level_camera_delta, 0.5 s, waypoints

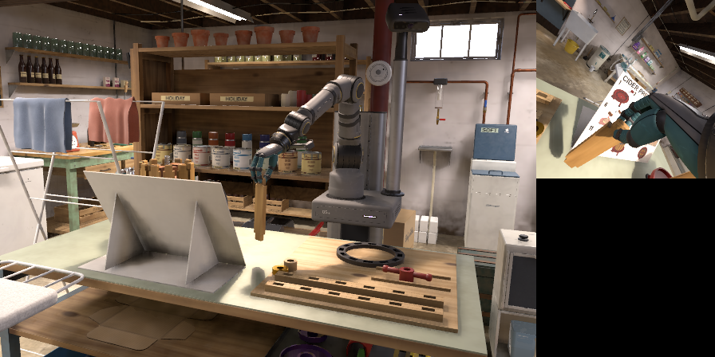R -15 219 1263, -19 96 -20, -72 -27 -64, 8, tips 13 30 104, 20 51 105, 5 51 105. Base. Camera 461, 0 17 99, 100 -1 0

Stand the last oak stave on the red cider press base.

R499500501500500500492t501513495i499494497m500494498 B495433500
